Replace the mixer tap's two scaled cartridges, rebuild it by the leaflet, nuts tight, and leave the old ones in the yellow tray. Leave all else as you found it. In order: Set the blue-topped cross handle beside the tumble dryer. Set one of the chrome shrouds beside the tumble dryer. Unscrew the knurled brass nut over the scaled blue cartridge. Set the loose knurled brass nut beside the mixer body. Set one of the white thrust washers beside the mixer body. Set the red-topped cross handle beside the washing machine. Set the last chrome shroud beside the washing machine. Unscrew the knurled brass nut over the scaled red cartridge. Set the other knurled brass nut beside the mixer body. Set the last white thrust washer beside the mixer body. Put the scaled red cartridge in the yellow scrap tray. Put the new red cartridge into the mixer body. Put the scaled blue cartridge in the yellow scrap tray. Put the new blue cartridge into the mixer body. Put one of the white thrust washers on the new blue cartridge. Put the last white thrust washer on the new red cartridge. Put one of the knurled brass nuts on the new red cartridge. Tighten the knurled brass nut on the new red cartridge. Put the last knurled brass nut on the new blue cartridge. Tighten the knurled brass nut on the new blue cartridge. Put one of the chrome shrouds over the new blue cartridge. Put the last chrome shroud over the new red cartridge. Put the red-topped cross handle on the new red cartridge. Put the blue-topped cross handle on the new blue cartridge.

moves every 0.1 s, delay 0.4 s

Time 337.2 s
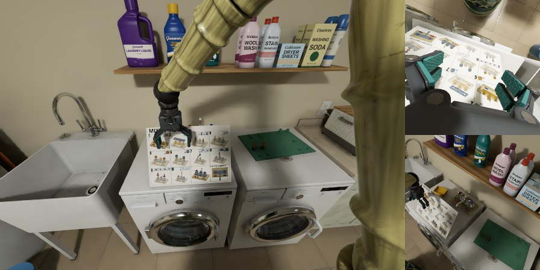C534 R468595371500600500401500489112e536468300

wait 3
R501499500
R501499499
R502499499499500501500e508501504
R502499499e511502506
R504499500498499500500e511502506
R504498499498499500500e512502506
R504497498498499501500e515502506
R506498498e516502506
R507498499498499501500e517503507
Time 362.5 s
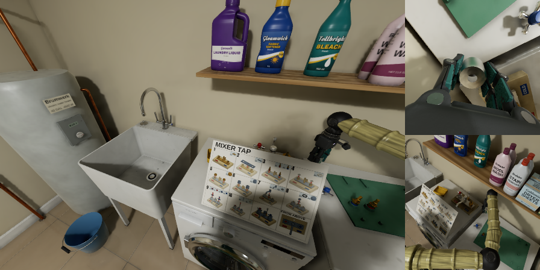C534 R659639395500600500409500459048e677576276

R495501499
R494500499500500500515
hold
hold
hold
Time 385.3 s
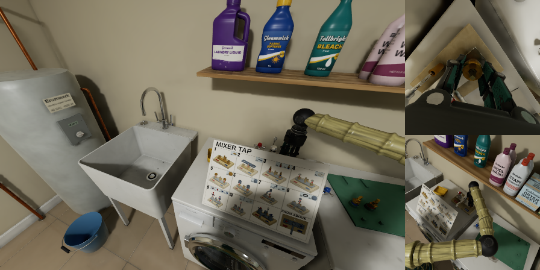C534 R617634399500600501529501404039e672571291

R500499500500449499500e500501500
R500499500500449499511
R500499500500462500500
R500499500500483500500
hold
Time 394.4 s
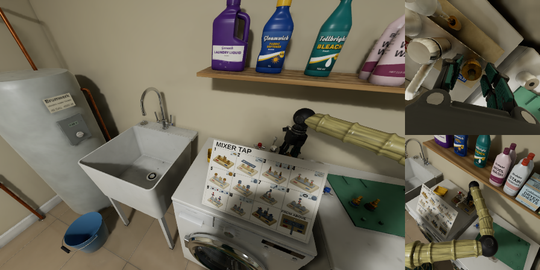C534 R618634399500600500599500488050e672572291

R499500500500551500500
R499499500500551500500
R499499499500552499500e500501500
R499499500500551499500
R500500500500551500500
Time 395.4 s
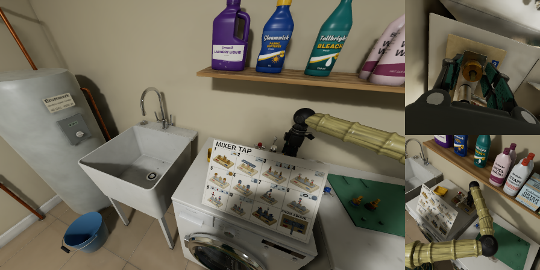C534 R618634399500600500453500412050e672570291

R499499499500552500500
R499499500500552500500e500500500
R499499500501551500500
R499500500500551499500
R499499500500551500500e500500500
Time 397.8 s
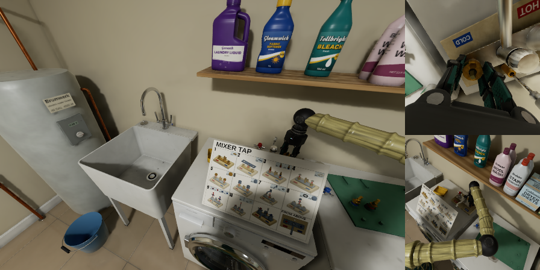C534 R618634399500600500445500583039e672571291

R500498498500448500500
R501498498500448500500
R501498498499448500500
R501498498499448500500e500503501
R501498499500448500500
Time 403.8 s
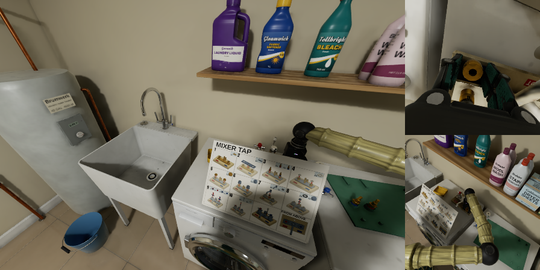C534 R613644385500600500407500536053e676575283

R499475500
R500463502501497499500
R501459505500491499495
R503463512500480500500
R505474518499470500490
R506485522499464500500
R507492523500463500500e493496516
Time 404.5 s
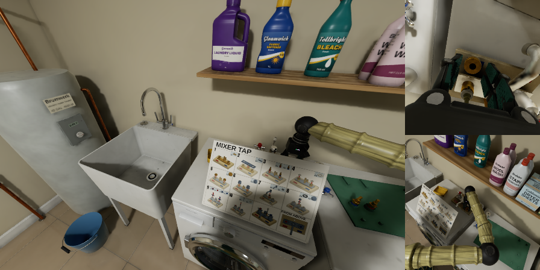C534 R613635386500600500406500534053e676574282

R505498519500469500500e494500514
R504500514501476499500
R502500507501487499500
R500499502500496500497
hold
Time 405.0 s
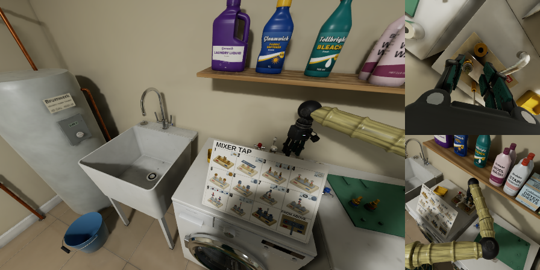C534 R616623395500600500402499481043e673569289

hold
hold
hold
R499509499
R499518500
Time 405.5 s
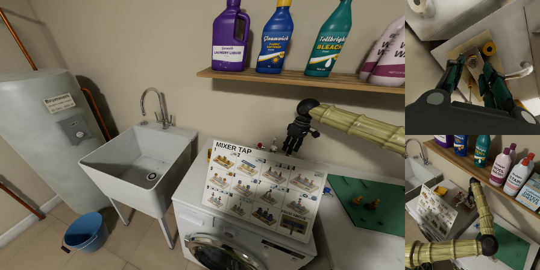C534 R618623399500600500409500459040e672569291

R499523500
R499521500501500500500
R499514499
R499507499
hold
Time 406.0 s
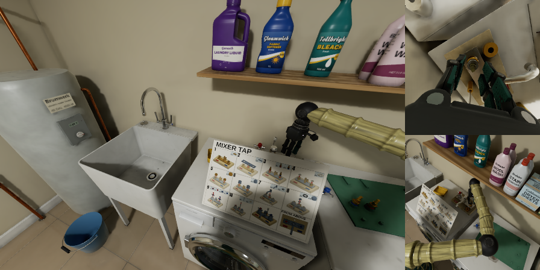C534 R618628399500600500409500459040e672570291

hold
R500499500500500500477
hold
hold
hold
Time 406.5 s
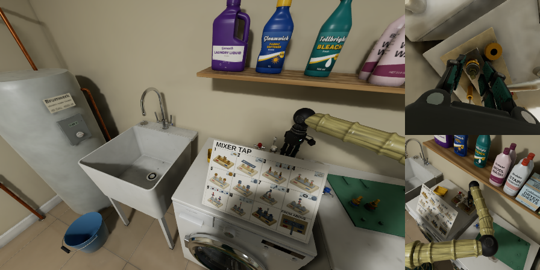C534 R617634399500600500409500459040e672571291

hold
hold
hold
hold
R499486500
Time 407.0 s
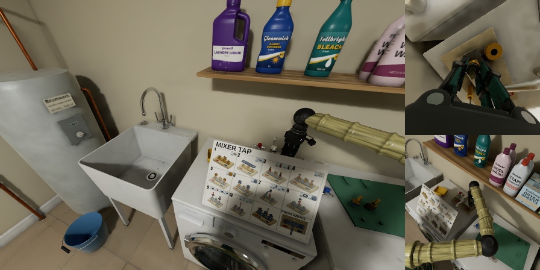C534 R618634399500600500409500459025e672571291

R499472500
R500466501500503499500
R501470504500509499500
R504485512500521500500
R508500519500532500500e494500513
R510513523500539500500
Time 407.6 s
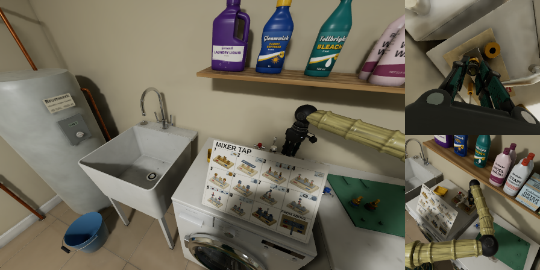C534 R617628399500600500409500459025e672569291

R510521524500540500500
R508531518500531500500
R504540511501520499500
R502543504501510499500
R500537501e500512502
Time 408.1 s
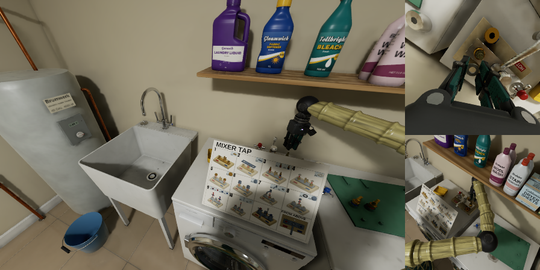C534 R621623406500600500400500503025e669567296

R499524499
R499511499
R499503499
R499501499501500500515
R499501500500500500500
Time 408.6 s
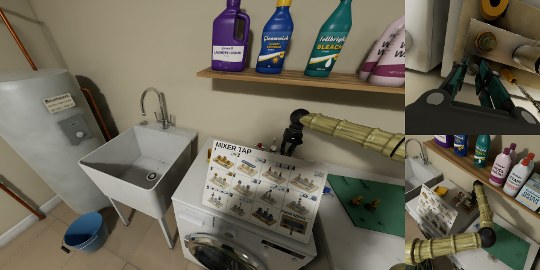C534 R623642412500600499407501536025e667570301

hold
R499501500
hold
hold
R499488500
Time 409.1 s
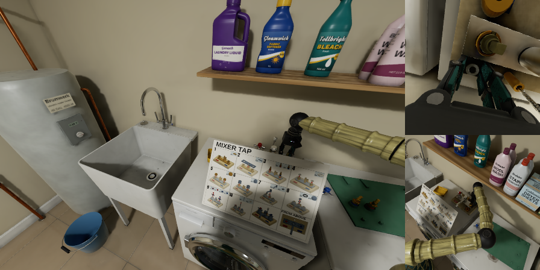C534 R623645412500600500407500536039e667572301

R499474500
R499459499
R497453497500499500503
R492453493500496500500e501490496
R486460488500492500507e502494495
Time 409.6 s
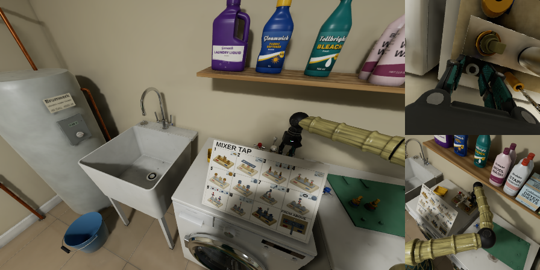C534 R623644412500600500407500536040e667571301

R477473479500488500500e503498494
R468484472499484500506
R461494473499480500500
R457499480499477500507
R455502495499476500500
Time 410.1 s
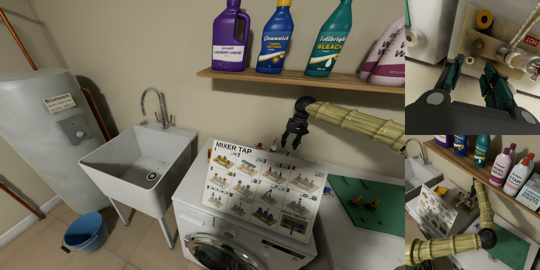C534 R620621409500600501405500530048e668566298

R455502511499476500505
R458502524499478500500e478493536
R463501531500480500503
R471502528500484501500
R479500521501489501500
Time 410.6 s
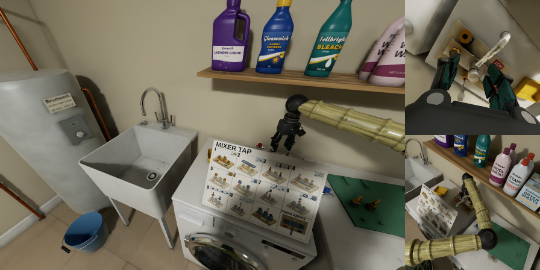C534 R600618399500600500400501493060e667564299

R489500510501494500500
hold
R499500500
hold
hold
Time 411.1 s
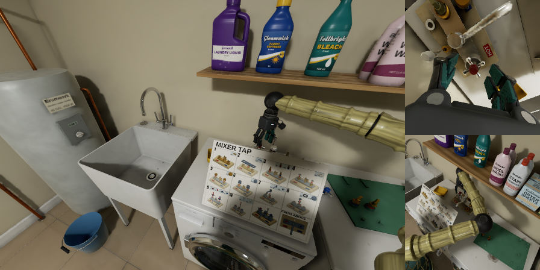C534 R583619412500600500408500461068e656560316

hold
R499507499
R499516499
R499520500
R500519500e501509501
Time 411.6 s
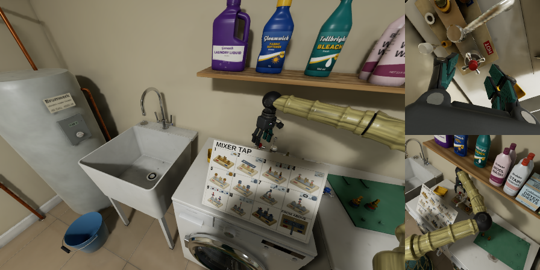C534 R582619413501600500409501459068e655560317

R499513500
R499507499
R499502499
hold
R500499500500501500473
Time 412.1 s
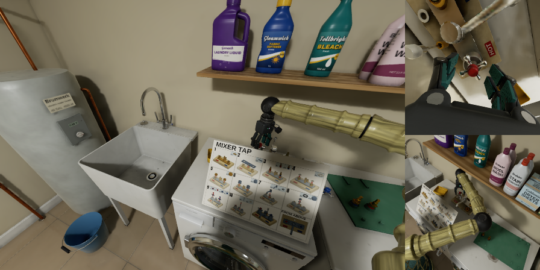C534 R582626413501600500409501459068e655562317

hold
hold
hold
hold
hold
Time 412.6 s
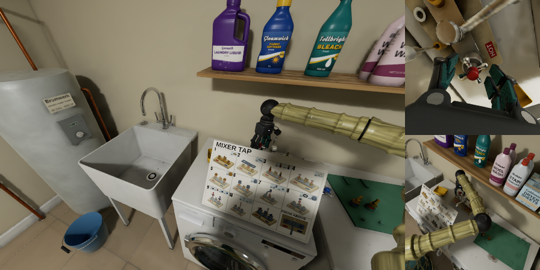C534 R582628413500600500408501460066e655563318

R499488500
R498476500
R495471503500499501500
R491478507e493493507
R485495514e487499516
R478512520e481502523
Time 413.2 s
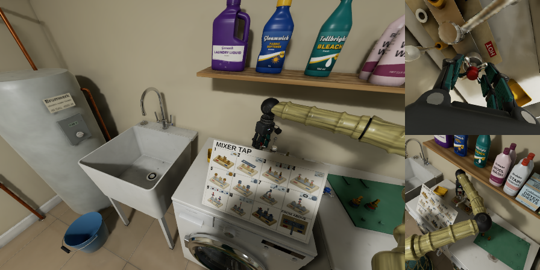C534 R582625413500600500408500460049e655562317

R473523525e477505527
R472527525
R471528525
R472529525
R475533523e474512525
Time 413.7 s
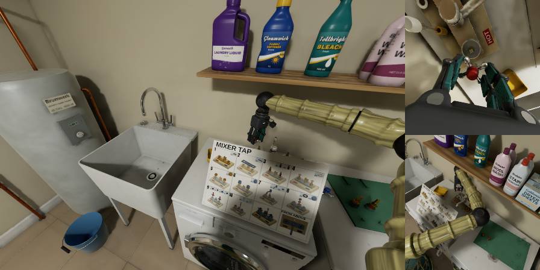C534 R574622420499600499409499459049e650560323

R479537519e478516521
R487536512e486517514
R494532505501500500500
R498521500
R499511499
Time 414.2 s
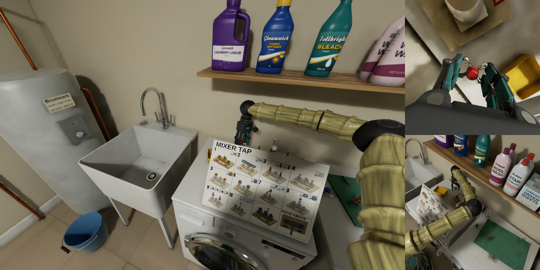C534 R560639433500600499409499459049e635564338

R499503500
R499501500500500500519
hold
hold
hold
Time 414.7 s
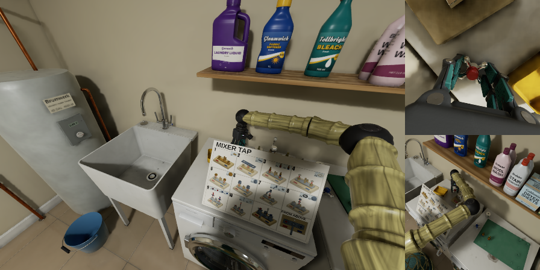C534 R557652435500600500409500459049e631570343

hold
hold
R500488499
R500475499e503490496
R502463497e505487494
R505459494e508484491
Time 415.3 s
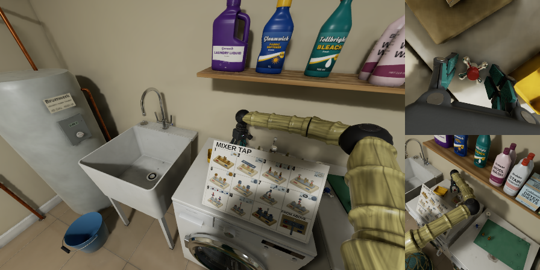C534 R557652436500600500409500459068e631570343

R513461488e515486486
R521468480500500500497e522489480
R528478473e528493474
R531484471e530497471
R532488470e531501469
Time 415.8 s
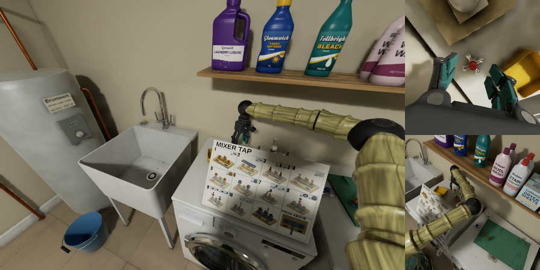C534 R559635434500600500409500459068e633564340

R531490470
R526492475
R518493482499500499497
R509497490
hold
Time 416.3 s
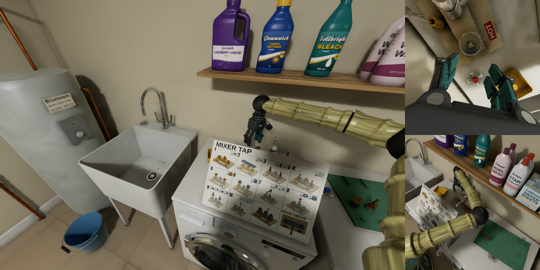C534 R575625419499600501409500459065e648561326

hold
hold
hold
hold
R499507500
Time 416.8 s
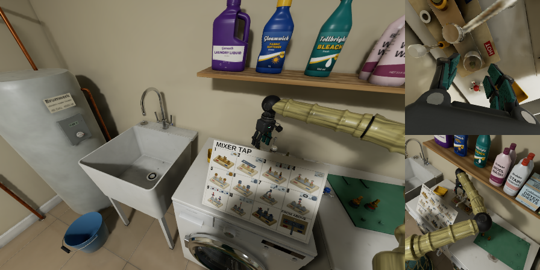C534 R582623413500600500409500459062e655561317

R500516500
R500523500e501510501
R500524500
R499524499
R499520499
R499514499
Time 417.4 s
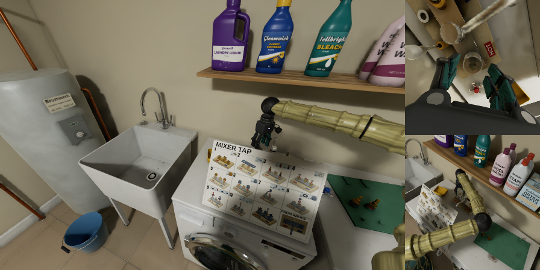C534 R582627413500600500409500459062e655562318

R499507500
hold
hold
R500499499500500500476
hold
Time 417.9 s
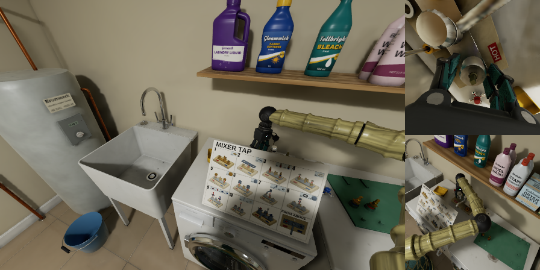C534 R582638413500600500409500459062e655566318

hold
R499500500
hold
hold
R499485500
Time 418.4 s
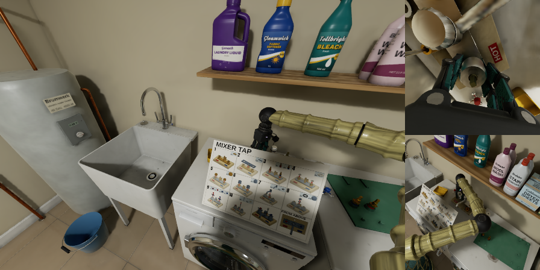C534 R582639413500600500409500459048e655566318

R499468500e502493496
R499453500e501488496
R498451500500498500500e499486498
R490461500500492500500
R481480500499486500500
R469502500500476500500
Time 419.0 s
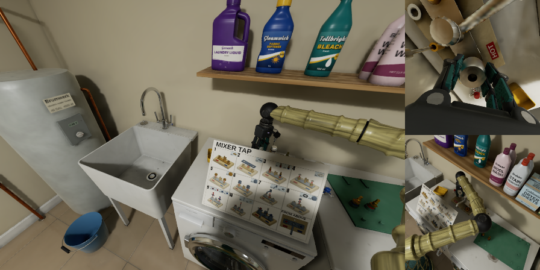C534 R582630413500600500409500459048e655564318

R461520500500468500500e484505520
R458531499500466500500e483510522
R460537499500468500500e482511522
R468543499500475501500e486515518
R476547499500481501500e488517515
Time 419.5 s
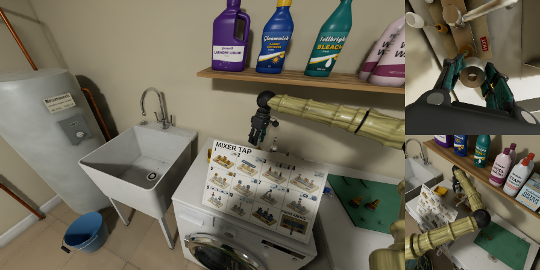C534 R572619413500600500424500435048e652559321

R487546500501489501500e493518510
R494540500501495500500
R499525500
R500512499
R500503499
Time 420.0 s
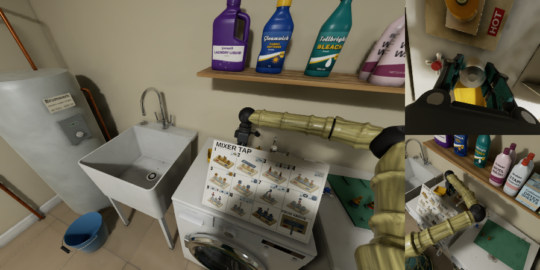C534 R555641413500600499463499407048e643565332

R500501499500500500515
hold
hold
hold
hold
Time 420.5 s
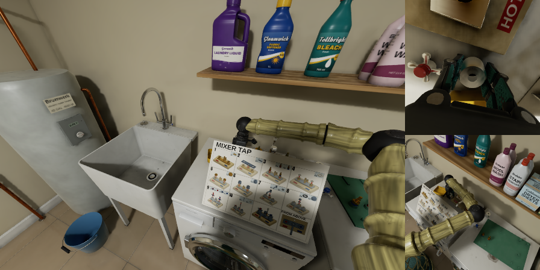C534 R554652413500600500465500406048e642570333

hold
R499486500
R500471500500501500500e502492497
R500459499500503500500e503487495
R501456498500506500500e503483494
R505461496500518500500e505484492
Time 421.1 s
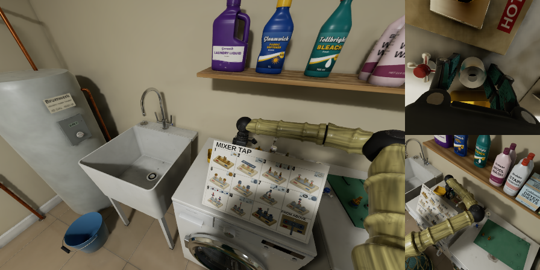C534 R554650412500600500465500406063e642569333

R509473493500531500500e508490490
R512484491500540500500e510495489
R513490491500543500497e509494489
R513494491499544500500e509495489
R512496491499544500497e510500489
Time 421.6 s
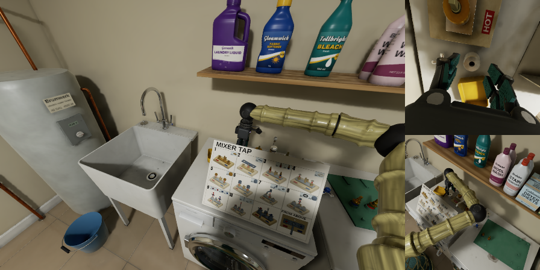C534 R556631411500600500447500415063e644563330

R513497492500544500500e510500489
R513498494500544500500e508498490
R513497496500545500500e506498492
R512497498499545500500e505497493
R512496501500544500497e505497493
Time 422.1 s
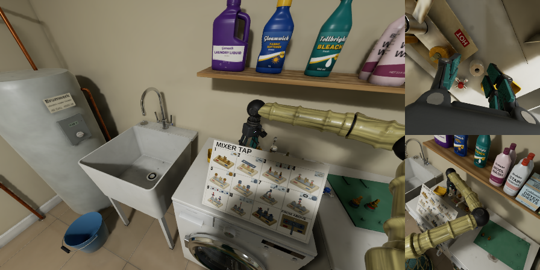C534 R563627407500600500402500480059e650560324

R512496502500544499500e504499495
R513497504500544499500e503499496
R513497506500544500500e502498497
R513497508500545500500e502498497
R513496509500544500500e500497499
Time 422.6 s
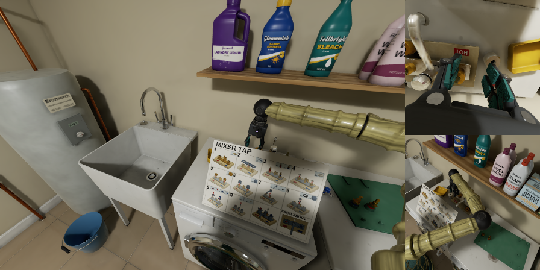C534 R570625406500600500419499559056e653559319

R512497510500544500497e500497499
R512497509500543500500e500498499
R510498507500536499500e500497499
R508498506500527499500e500499500
R503498503500514500500
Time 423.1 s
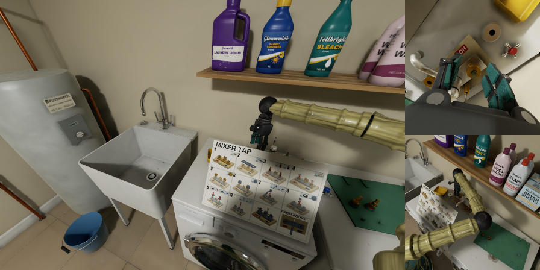C534 R578624410500600500490500599056e655558317

hold
hold
R500510499501500499500
R501521498
R501527499
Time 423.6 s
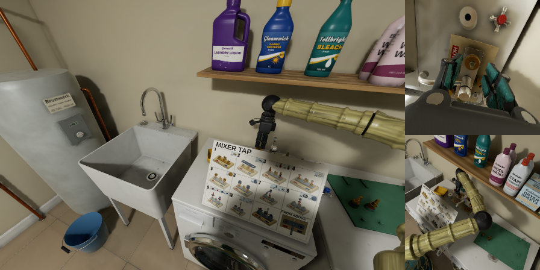C534 R582623413499600500538501592053e655558317

R500526499
R499517500
R499507499
R499502499
hold
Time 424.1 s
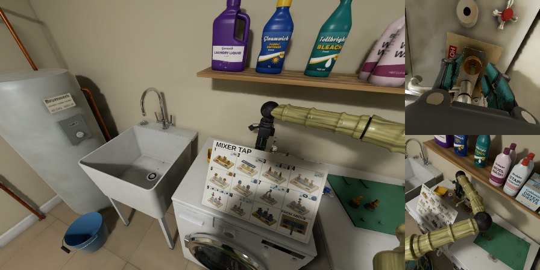C534 R582632413500600500538500592053e655560317

hold
R499499500500500500477
hold
hold
hold
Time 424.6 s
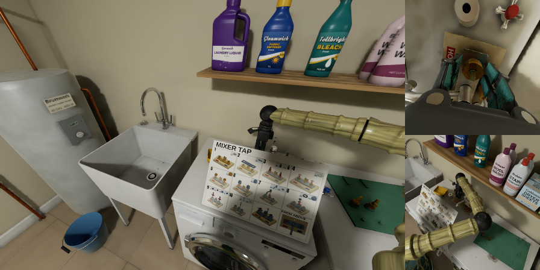C534 R582636412500600500538500592053e655561318

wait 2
R500500500500478500500e501505500
R500500500500456500500
R500500500499448500500e500504501
R499500500499448500500
R499500499499448500500e500505501
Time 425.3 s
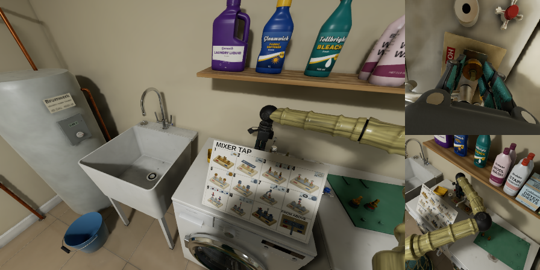C534 R582636412500600500539500592039e655561318

R499500499500447500500
R500500499500447500500
R500499499499448500500e500501500
R500499499499448499500
R500499498500448499500e500504501
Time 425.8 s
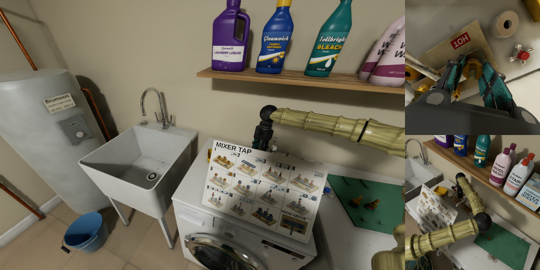C534 R582636413500600500451500587039e655563318

R500499498500448499500
R500499498500448499500e500504501
R501499499499447499500
R501499499499448499500
R501499499500448499500e501502499
